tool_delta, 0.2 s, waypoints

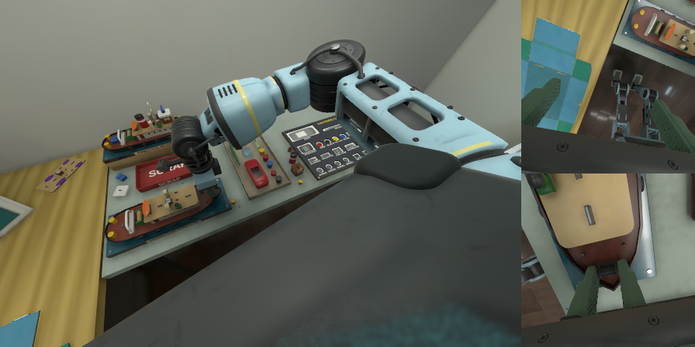R -154 462 271, -2 100 -1, -40 0 92, 24. L -407 115 15, 0 100 0, 84 0 54, 110. Base. Head -32 54. Camera 517, 0 81 58, 100 0 0

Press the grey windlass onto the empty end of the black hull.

R499499499501500500495 L501500499 B500500500
